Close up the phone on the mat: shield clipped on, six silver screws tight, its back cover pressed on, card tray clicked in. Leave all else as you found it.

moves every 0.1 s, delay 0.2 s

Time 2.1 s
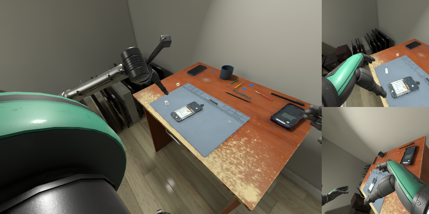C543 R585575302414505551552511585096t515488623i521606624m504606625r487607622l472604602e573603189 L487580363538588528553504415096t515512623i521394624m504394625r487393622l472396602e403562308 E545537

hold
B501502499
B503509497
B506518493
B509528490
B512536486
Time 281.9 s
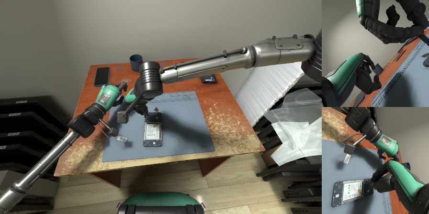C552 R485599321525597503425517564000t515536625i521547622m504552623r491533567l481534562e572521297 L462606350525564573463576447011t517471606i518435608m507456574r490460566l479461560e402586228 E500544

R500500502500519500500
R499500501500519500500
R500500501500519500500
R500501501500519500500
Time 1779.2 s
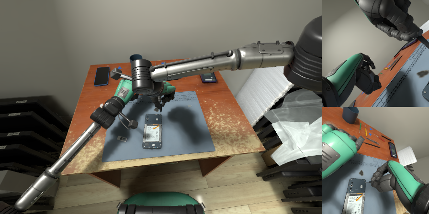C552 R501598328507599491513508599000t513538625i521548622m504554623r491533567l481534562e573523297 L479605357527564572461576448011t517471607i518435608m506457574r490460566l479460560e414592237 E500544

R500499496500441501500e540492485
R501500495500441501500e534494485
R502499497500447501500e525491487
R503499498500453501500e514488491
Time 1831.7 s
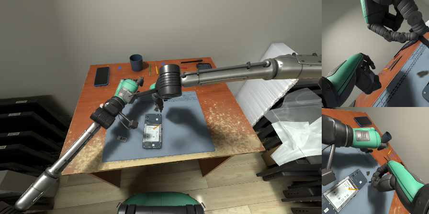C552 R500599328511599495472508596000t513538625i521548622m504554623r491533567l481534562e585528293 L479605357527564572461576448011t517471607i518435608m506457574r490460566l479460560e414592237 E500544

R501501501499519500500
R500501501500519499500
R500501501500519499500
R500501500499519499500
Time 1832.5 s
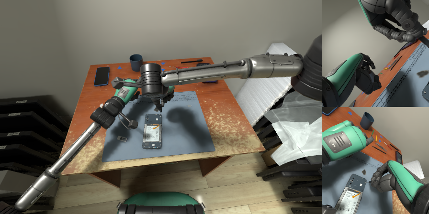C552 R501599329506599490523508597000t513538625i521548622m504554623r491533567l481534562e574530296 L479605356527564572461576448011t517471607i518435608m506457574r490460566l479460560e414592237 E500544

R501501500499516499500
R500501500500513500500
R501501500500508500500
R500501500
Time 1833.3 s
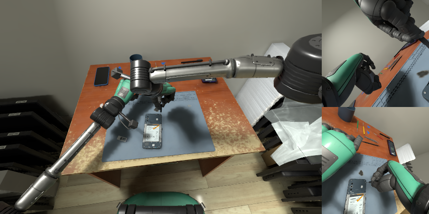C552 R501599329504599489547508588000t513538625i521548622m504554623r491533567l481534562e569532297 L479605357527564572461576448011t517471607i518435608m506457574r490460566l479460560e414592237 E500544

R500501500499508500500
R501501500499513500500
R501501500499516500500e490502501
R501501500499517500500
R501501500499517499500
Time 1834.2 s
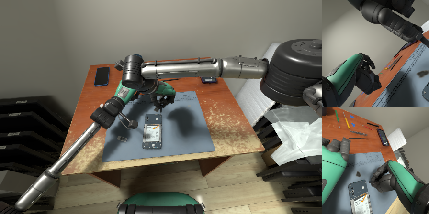C552 R501599330500599487576508565000t513538625i521548622m504554623r491533567l481534562e562535298 L479605357527564572461576448011t517471607i518435608m506457574r490460566l479460560e414592237 E500544

R501501500499517500500e490496501
R501501500499517500500e490494501
R501501501499515500500
R500501500499511500500
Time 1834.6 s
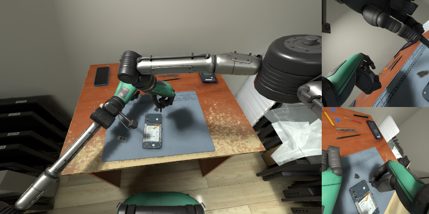C552 R502599330497599487589509545000t513538625i521548622m504554623r491533567l481534562e559532298 L479605356527564572461576448011t517471607i518435608m506457574r490460566l479460560e414592237 E500544

R500501499499506500500
R500501499
hold
R500501500500500500500
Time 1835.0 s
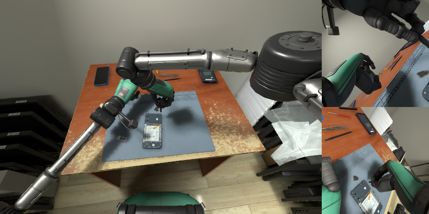C552 R502599330495599488594508532000t513538625i521548622m504554623r491533567l481534562e557532298 L479604356527564572461576448011t517471607i518435608m506457574r490460566l479460560e414592237 E500544

hold
hold
hold
R500500499499501500500e499495500
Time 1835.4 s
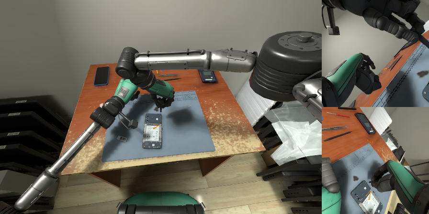C552 R502599330495599488594508532000t513538625i521548622m504554623r491533567l481534562e557532298 L479604356527564572461576448011t517471607i518435608m506457574r490460566l479460560e413592237 E500544

R500498499e499492500
R500498500499497501500e501489500
R499498500500491501500e503489500
R499498499500481500500
R498498499500469500500
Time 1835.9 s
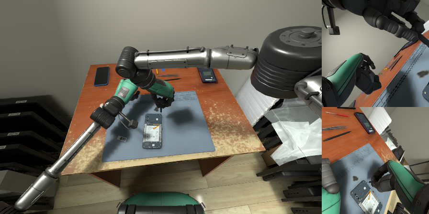C552 R502599330495599487594509534000t513538625i521548622m504554623r491533567l481534562e557529298 L479605357527564572461576448011t517471607i518435608m506457574r490460566l479460560e414591237 E500544

R497499499500456501500
R497499498501447501500
R498499496501442501500
R498499496501441501500e537487493
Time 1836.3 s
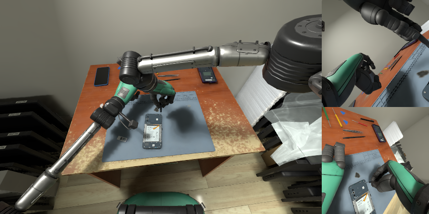C552 R501599329501599486567509573000t513538625i521548622m504554623r491533567l481534562e565525298 L479605357527564572461576448011t517471607i518435608m506457574r490460566l479460560e414592237 E500544

R499499496501441501500e540488490
R499499496501441501500e541490487
R500499495501441501500e540493485
R501500495501442501500e535494485
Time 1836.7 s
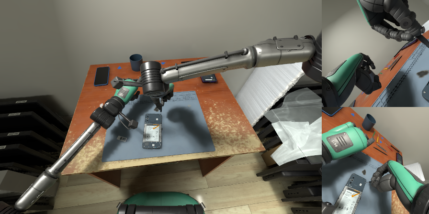C552 R500598328510599492492509599000t513538625i521548622m504554623r491533567l481534562e580520294 L479605356527564572461576448011t517471607i518435608m506457574r490460566l479460560e413592237 E500544

R502500496501447501500e527495487
R503499498500452501500
R503499499500456501500
R502500500500459501500
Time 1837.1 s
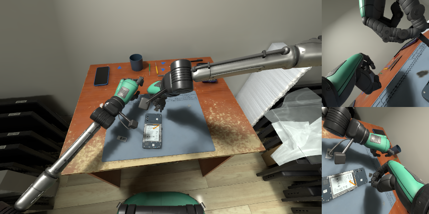C552 R501598326512599502420508559000t513538625i521548622m504554623r491533567l481534562e591517289 L479604357527564572461576448011t517471607i518435608m506457574r490460566l479460560e413591237 E500544

R502499501500461501500
R502499500500461501500e506527499
R503500500500457501500e502543500
R504501500500452500500e493544503
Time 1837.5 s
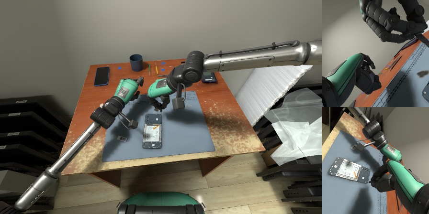C552 R502598326508599508401507508000t513538625i521548622m504554623r491533567l481534562e594522288 L479605357527564572461576448011t517471607i518435608m506457574r490460566l479460560e414592237 E500544

R505500501500447500500e480531509
R504500501501443501500e470517514
R503500502501441501500e461508516
R502500503501441501500
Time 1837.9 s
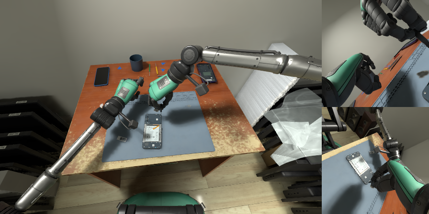C552 R503598326502599511413507450000t513538625i521548622m504554623r491533567l481534562e587536291 L479605357527564572461576448011t517471607i518435608m506457574r490460566l479460560e413592237 E500544

R502500503501447500500
R502500502501457499500e464497510
R501500502501475499500
R501501501501492499500
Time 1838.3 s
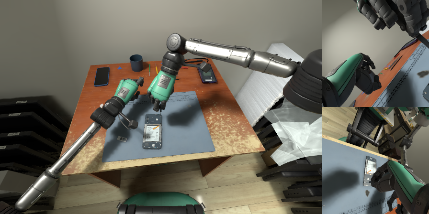C552 R504599327490599508478506403000t513538625i521548622m504554623r491533567l481534562e572537296 L479605357527564572461576448011t517471607i518435608m506457574r490460566l479460560e414592237 E500544

R501502500501503499500
R501501500500506499500
R500500500500505499500
hold
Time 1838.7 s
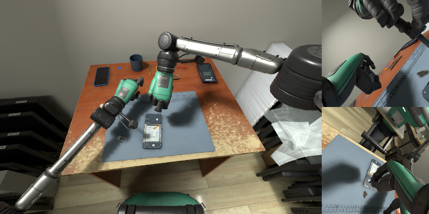C552 R504599327491599508482507402000t513538625i521548622m504554623r491533567l481534562e571537296 L479605356527564572461576448011t517471607i518435608m506457574r490460566l479460560e414592237 E500544

hold
hold
R500500500500502500500
R500500500500504500500
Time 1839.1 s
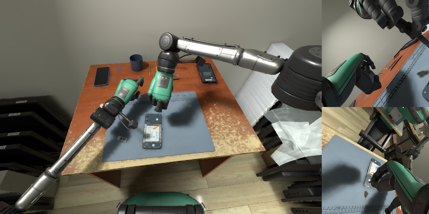C552 R504599328492599509479507402000t513538625i521548622m504554623r491533567l481534562e571537296 L479605357527564572461576448011t517471607i518435608m506457574r490460566l479460560e414592237 E500544

hold
hold
hold
R500499500500502500500
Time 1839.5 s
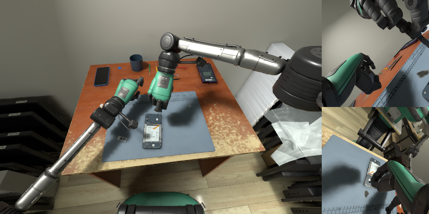C552 R504599328492599509476507403000t513538625i521548622m504554623r491533567l481534562e572537296 L479605357527564572461576448011t517471607i518435608m506457574r490460566l479460560e414592237 E500544

R500499499500504500500
hold
hold
R499500500
hold
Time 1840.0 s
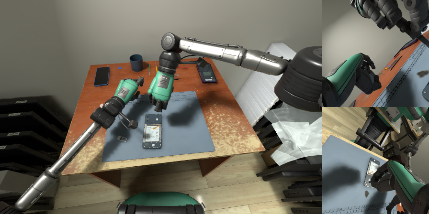C552 R504599327492599509472507404000t513538625i521548622m504554623r491533567l481534562e573537296 L479605357527564572461576448011t517471607i518435608m506457574r490460566l479460560e414592237 E500544

R500500500
R500500500500501500500
R500499500500503500500
R500499499500503500500
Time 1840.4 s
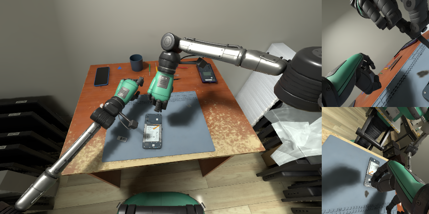C552 R504599327492599509472507404000t513538625i521548622m504554623r491533567l481534562e573537296 L479605357527564572461576448011t517471607i518435608m506457574r490460566l479460560e414592237 E500544

R500499499500502500500
R500500500
hold
hold
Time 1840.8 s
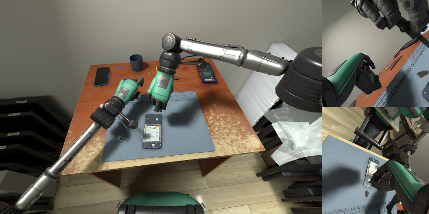C552 R504599327493599509469507405000t513538625i521548622m504554623r491533567l481534562e573537296 L479605357527564572461576448011t517471607i518435608m506457574r490460566l479460560e414592237 E500544

hold
R500501500
hold
hold
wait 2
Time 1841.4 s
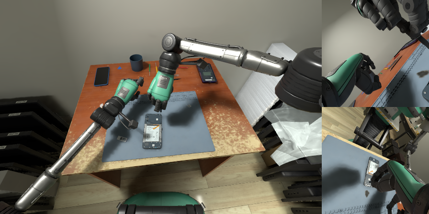C552 R504599328493599509469507405000t513538625i521548622m504554623r491533567l481534562e573537296 L479605357527564572461576448011t517471607i518435608m506457574r490460566l479460560e414592237 E500544

R500499499
R500499499500501500500
R500499500500502500500
R500499500500504500500
R500499500500504500500
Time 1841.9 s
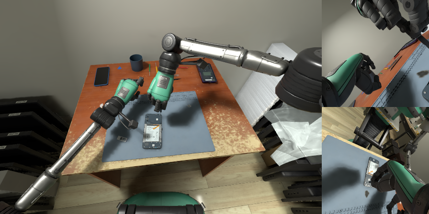C552 R504599327493599509468507405000t513538625i521548622m504554623r491533567l481534562e574537296 L479605357527564572461576448011t517471607i518435608m506457574r490460566l479460560e414592237 E500544

hold
R500500499500501500500
hold
hold
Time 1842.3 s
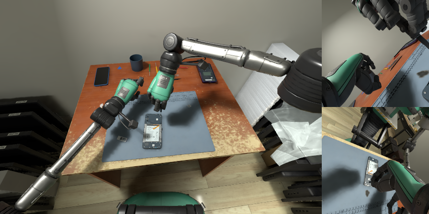C552 R504599327493599510464507407000t513538625i521548622m504554623r491533567l481534562e575537295 L479605357527564572461576448011t517471607i518435608m506457574r490460566l479460560e414592237 E500544

hold
R500500500
hold
R500501500
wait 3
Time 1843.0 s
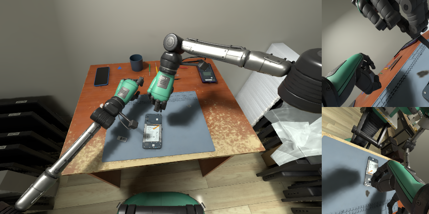C552 R504599327493599510464507407000t513538625i521548622m504554623r491533567l481534562e575538295 L479605357527564572461576448011t517471607i518435608m506457574r490460566l479460560e414592237 E500544

hold
hold
R500499500
hold
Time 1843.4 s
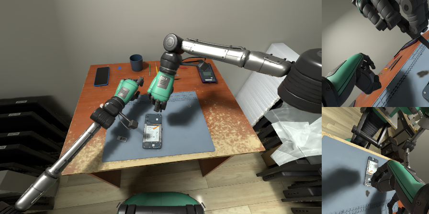C552 R504599327493599510464507407000t513538625i521548622m504554623r491533567l481534562e575538295 L479605357527564572461576448011t517471607i518435608m506457574r490460566l479460560e414592237 E500544

R500499500500501500500
R500499499500502500500
R500499499500503500500
R500500499500504500500e504497500
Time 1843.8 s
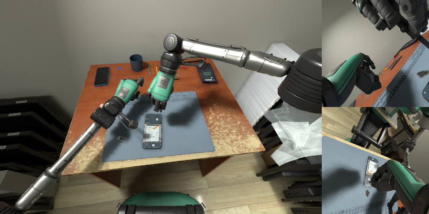C552 R504599327493599510463507407000t513538625i521548622m504554623r491533567l481534562e575538295 L479605357527564572461576448011t517471607i518435608m506457574r490460566l479460560e414592237 E500544

hold
hold
hold
hold
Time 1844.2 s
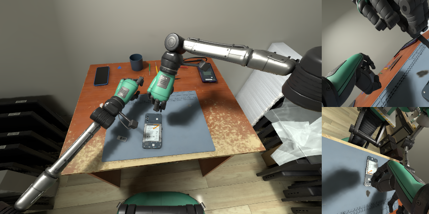C552 R504599327494599510460507409000t513538625i521548622m504554623r491533567l481534562e576536295 L479604356527564572461576448011t517471607i518435608m506457574r490460566l479460560e413592237 E500544

hold
R500500500
hold
hold
hold
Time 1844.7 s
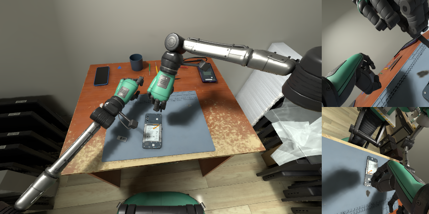C553 R504599327494599510460507409000t513538625i521548622m504554623r491533567l481534562e576536295 L479604356527564572461576448011t517471607i518435608m506457574r490460566l479460560e413592237 E500544

hold
R500499500500501500500
hold
R500499500500502500500
R500500499500504500500
R500500499500504500500
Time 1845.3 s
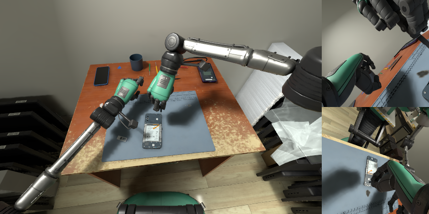C553 R504599327494599510459507409000t513538625i521548622m504554623r491533567l481534562e576536295 L479604356527564572461576448011t517471607i518435608m506457574r490460566l479460560e413592237 E500544

R500500499500503500500
hold
hold
R500499500500502500500
